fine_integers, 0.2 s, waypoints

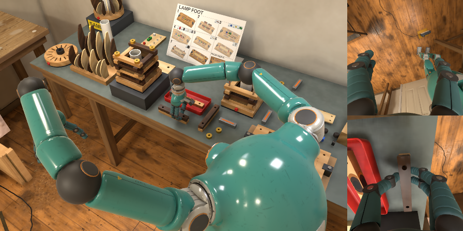R 563 -78 38, -1 -1 -100, -40 92 0, 18, tips 0 -18 145, 12 17 147, -12 18 146. L 401 457 358, 0 -1 -100, 0 -100 1, 126, tips 0 75 145, 12 -74 147, -12 -74 147. Base. Camera -316 449 1112, 60 -34 -73, -53 -84 -5
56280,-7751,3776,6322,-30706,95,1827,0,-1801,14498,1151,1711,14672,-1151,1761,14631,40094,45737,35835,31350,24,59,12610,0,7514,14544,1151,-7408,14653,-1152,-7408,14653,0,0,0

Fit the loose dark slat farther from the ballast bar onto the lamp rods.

56281,-7751,5076,6320,-30705,95,364,0,135,13639,1152,82,14076,-1152,337,14131,40094,45736,35825,31351,25,55,12610,0,7514,14545,1152,-7408,14653,-1151,-7408,14653,-12,6,-2
